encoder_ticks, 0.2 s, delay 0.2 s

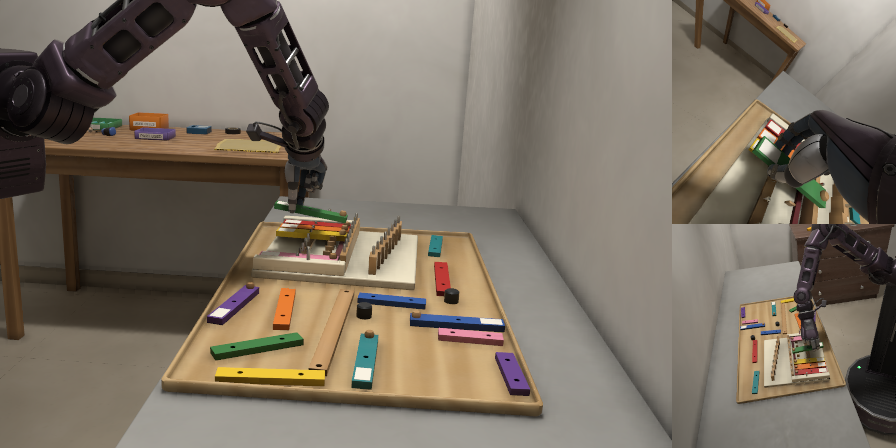R joints -20 138 -28 112 -146 -24 -102, 408 -351 94, -5 8 -100, 89 45 0, 19, tips 13 22 105, 20 53 105, 6 53 106, -8 35 47, -19 35 43. Torso joints 543. Base. Camera -559 -1074 401, 80 53 -27, 56 -83 4
1815,3619,1733,3319,391,1775,891,19,13,22,105,20,53,105,6,53,106,-8,35,47,-19,35,43,543,0,0,2048

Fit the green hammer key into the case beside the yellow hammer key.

1779,3561,1762,3315,387,1822,859,4,14,34,101,19,48,104,5,47,104,-8,34,48,-19,35,43,543,0,0,2048
